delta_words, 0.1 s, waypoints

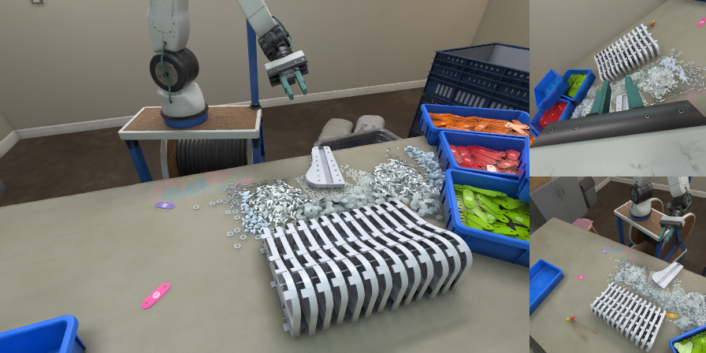R 78 238 680, 23 36 -90, -95 29 -13, 26. Camera 481, -2 60 80, 100 3 0

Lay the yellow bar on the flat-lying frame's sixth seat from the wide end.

R right 7 down 21 near 46 tipaway 4 cw 7 tipleft 3
